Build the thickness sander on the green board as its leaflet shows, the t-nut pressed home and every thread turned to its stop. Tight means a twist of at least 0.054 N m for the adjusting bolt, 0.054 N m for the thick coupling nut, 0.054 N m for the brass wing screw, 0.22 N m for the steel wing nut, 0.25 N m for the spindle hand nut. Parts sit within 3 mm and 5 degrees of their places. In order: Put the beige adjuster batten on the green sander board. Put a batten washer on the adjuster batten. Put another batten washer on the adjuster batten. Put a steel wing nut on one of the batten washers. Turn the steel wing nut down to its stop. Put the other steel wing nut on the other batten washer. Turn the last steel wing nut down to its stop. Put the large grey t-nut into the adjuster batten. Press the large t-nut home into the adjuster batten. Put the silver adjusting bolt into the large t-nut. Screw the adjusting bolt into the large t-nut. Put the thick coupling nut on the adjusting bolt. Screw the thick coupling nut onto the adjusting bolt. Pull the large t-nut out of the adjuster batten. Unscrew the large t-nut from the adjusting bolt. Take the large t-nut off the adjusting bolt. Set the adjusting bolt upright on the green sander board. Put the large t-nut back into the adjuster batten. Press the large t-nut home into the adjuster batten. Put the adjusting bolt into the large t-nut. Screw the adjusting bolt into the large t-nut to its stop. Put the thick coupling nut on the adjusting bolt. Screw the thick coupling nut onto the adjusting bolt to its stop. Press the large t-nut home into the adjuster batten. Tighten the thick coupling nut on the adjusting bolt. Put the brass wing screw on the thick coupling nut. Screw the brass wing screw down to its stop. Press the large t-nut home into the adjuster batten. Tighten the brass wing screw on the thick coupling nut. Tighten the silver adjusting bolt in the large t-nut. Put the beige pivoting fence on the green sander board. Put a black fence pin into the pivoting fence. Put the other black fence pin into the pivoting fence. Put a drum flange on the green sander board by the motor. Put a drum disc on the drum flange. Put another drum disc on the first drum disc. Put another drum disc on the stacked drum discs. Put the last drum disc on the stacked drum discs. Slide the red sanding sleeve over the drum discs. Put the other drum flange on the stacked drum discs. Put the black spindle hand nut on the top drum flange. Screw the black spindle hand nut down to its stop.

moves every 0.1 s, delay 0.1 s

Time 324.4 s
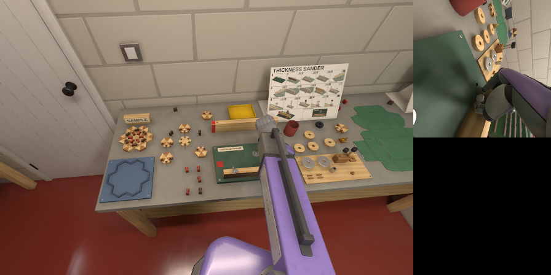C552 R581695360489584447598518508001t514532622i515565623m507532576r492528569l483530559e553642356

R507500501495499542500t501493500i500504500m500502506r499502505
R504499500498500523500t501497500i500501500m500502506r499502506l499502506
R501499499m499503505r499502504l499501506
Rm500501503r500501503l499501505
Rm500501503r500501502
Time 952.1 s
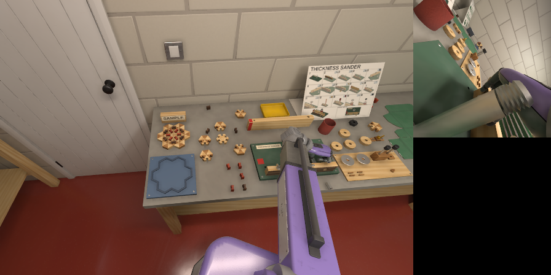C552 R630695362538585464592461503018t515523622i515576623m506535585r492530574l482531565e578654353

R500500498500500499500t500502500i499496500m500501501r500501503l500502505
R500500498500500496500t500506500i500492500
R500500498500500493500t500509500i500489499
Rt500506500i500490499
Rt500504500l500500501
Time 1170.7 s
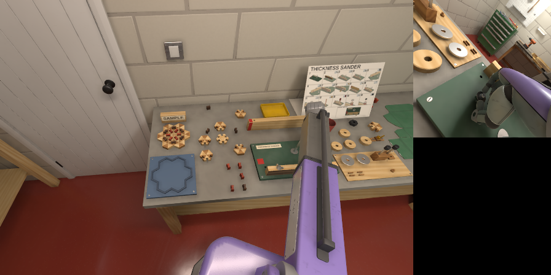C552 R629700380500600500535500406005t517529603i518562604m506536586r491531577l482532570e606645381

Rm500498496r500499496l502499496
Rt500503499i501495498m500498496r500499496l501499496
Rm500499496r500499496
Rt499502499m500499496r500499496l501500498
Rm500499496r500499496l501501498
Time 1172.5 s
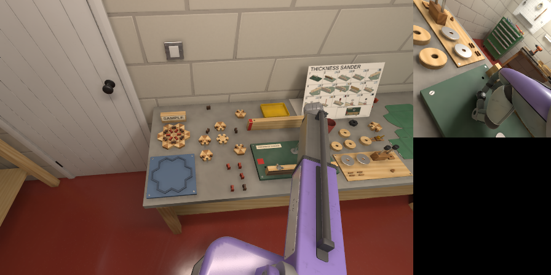C552 R629700380499600500550500413002t518531604i518563604m507533575r492529569l483531560e603645379

R501502498501451500500
R501502499501450500500m500500497r500500496l501500498
R501502499501449499500
R501502499501450499500
R501502499501451500500m500500498r500500497l500500499
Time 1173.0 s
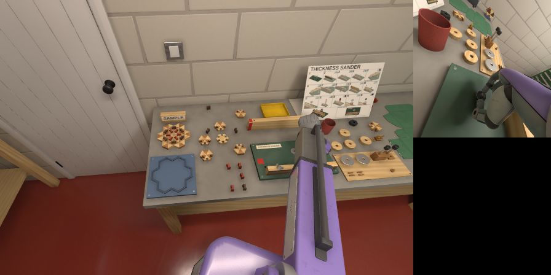C552 R630700380499600500598500479001t518531604i518563604m507533572r492529566l483531558e593644359

R501502500500450500500
R501502500501450500500
R500503500501449500500
R500503500501450500500
R501502500501450500500
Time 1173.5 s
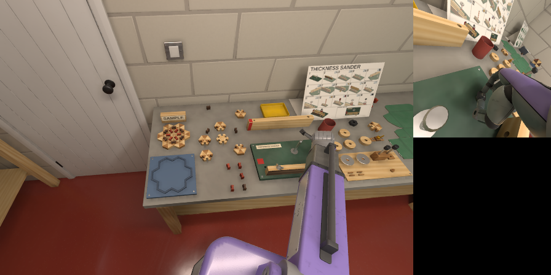C552 R630700380500600499580501560001t517531604i518563604m507533570r492529564l483531556e598644339

R501502500501451501500
R501502500501450501500
R500502501501450501500
R500502501501449501500
R500502501500450501500
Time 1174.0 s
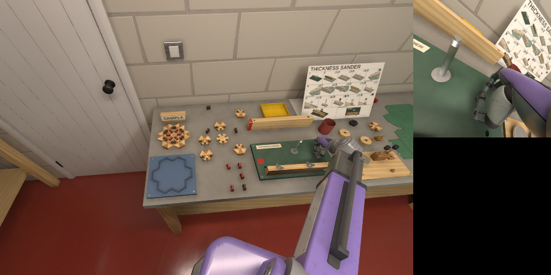C552 R630700380500600500507500600001t517531604i518563604m507533570r492529564l483531556e617644333

R500502501500449501500
R499502500500450501500
R499502500500449501500
R499502500500449501500
R499502500500450501500
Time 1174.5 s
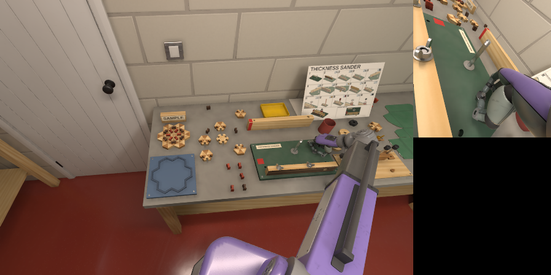C552 R630699381500600500429500570001t517532604i518563604m507533570r492529564l483531556e636644345

R499502500500450500500
R499502500499451500500
R499502500499455500500
R499502500499463500500
R500502500499477500500
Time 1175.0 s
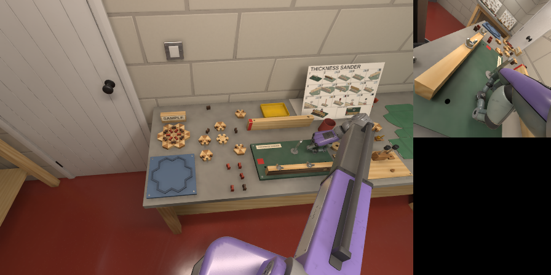C552 R629699381500600501400500495001t517532604i518563604m507533570r492529564l483531556e642645366

R500502500
hold
hold
hold
Rt500501499i501497499
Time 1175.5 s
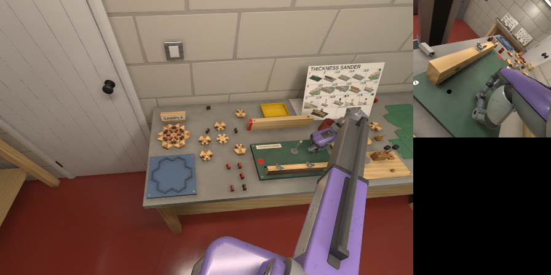C552 R629699381500600500403500475001t518532604i518563604m507533570r492529564l483531556e640645372

R500501499t501500500i499500500r501500500
Rt500499500i500501500r500500501
R500500499r499500500
Rt500498500i500502500r499500500
Rt500498500i500502501
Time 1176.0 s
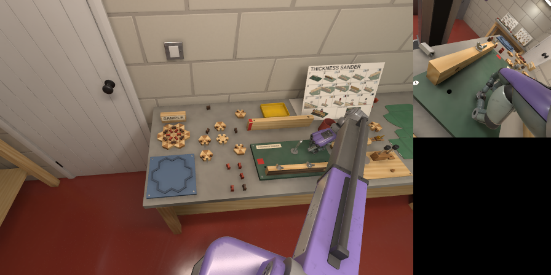C552 R629699381500600500403500475002t518531604i518564604m507533570r493529564l483531557e640645371

Rt500495500i499506501m500500501l500500501
Rt499494500i498509501m500501508r500500505l500500502
Ri498510501m500502509r499501510l500500509
Ri499504500m500502509
Ri500499500m500502508r499502508l500501509
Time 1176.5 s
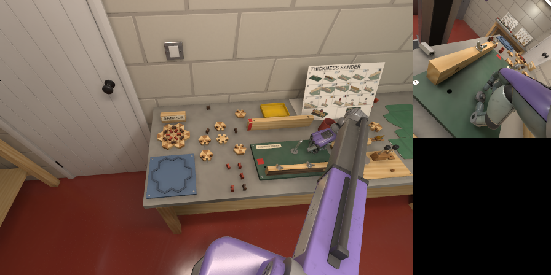C552 R629700381500600500403500475014t517524604i517573605m507533576r492529569l483531560e640645371

R500499499500510500500m500502507r500501503
R500499498500527500500m499502505r500501503l500501505
R501499498501544500500l500501502
R501499498501553500500m500500502l500501502
R501499498501558500500m500500501
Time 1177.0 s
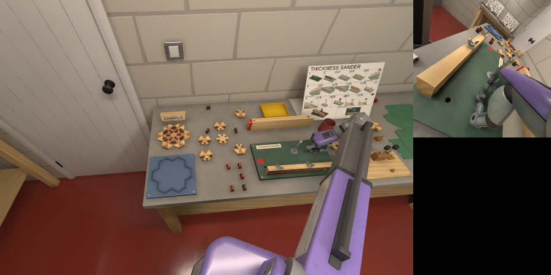C552 R629700381500600500400500506016t517523604i517572605m506536586r491531578l482532569e641645363

R501499498501560500500
R501499497501561500500
R500499497501560500500
R500499498501559500500
R500498498501560499500
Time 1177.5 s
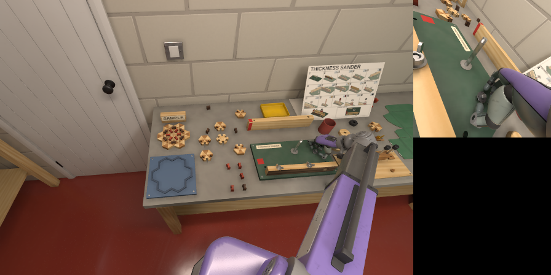C552 R630700380499600499453500588015t517523604i517572605m506536586r491531578l482532570e630644339

R500498498501558499500l500500501
R499498498501554498500
R499499498500551498500
R498499499500550499500
R498499499500550499500
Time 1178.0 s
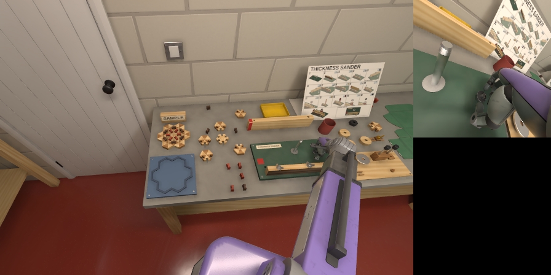C552 R630700379498600499546501589015t517523604i517572605m506536586r491531578l482532570e607644333

R499499500500552498500
R499499500499556498500
R500498500499558498500
R499498500499560499500
R499499500499560499500
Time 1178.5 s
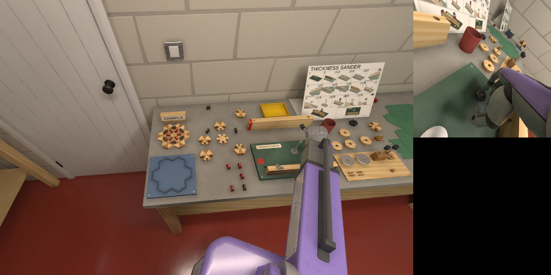C552 R629700379498600501599502516015t517523604i517572605m506536586r491531578l482532570e593644348

R499499500499560499500
R499499500498559500500
R499499500498559500500
R499499501498554500500
R500499500499544501500
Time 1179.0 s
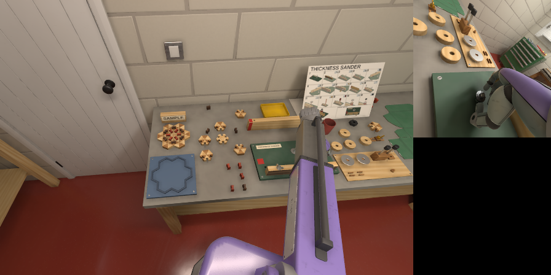C552 R629700379500600502565501424015t517523604i517572605m506536586r491531578l482532570e598644374

R500499500499528501500
hold
hold
hold
hold
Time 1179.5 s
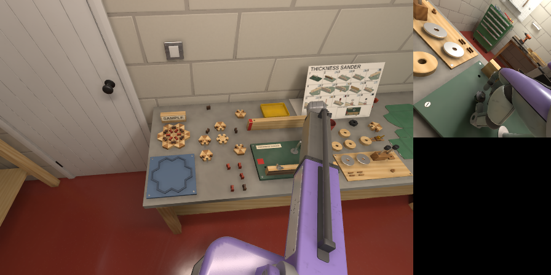C552 R629700379500600500527500404015t517523604i517572605m506536586r491531578l482532570e607645382

Rt500502500i500498500
R501499500t501505500i501495500
hold
Ri501495500
Rt500502500i500495499
Ri500495499
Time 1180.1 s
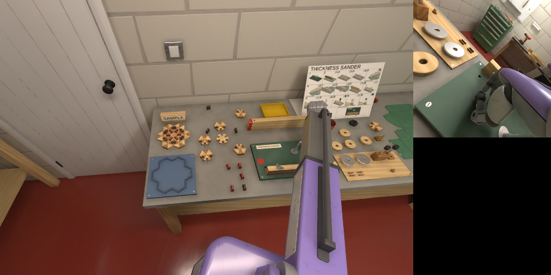C552 R629700380500600500527500404008t518528604i518567605m506536586r491531578l482532570e607645383

Rt500502500i501495499
Rt500503500i501495499
Rt500500499i500499499
R500500499t500503498i500497498m500499497r500499496l501500498
R500501499t500504498i500497498m500498496l502499496
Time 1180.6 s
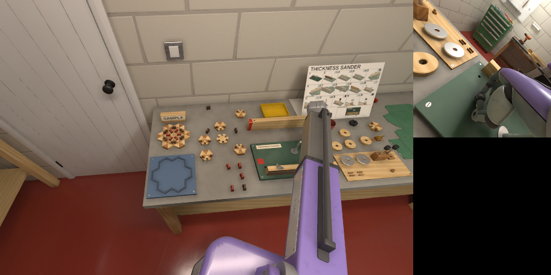C552 R629699380500600500527500404005t518529604i518562604m506536586r491531578l482532570e607645383

R500501499t500505498i501495498m500498496r500499496
Rm500498496r500499496l502499496
Rm500498496r500499496l501499496
Rm500499496r500499496l501499496
Rm501499496r500499496l501499496
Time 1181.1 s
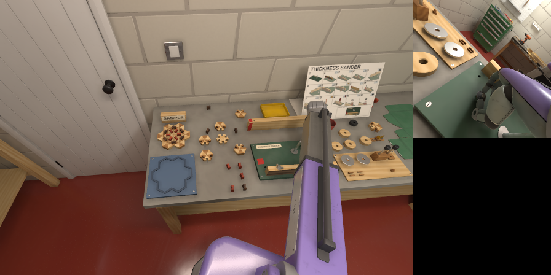C552 R629700380500600500528500404002t518531604i518563604m506533580r492530573l483530563e607645383

Rm501499496r500499496l501500497
R500501499500498500500m500499496r500499496
R501501499500486500500m500499496r500499496l500501498
R501501498500471500500
R501501498501457500500m500500497r500500496l500501499
